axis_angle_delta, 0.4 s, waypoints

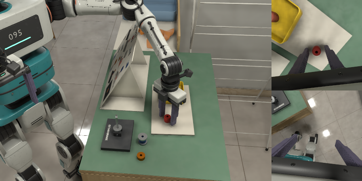R 337 -158 278, 0 0 -100, 0 -100 0, 128. L 572 312 27, 0 0 -100, 99 -16 0, 54. Base. Camera 1024 -371 892, -50 55 -66, 75 66 -2

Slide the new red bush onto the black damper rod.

right position: 0.0 0.0 0.0
left position: 0.0 0.0 0.0; rotation: -0.95 0.26 -0.17 0.3; gripper: 2.2
base: 0.0 0.0 0.0
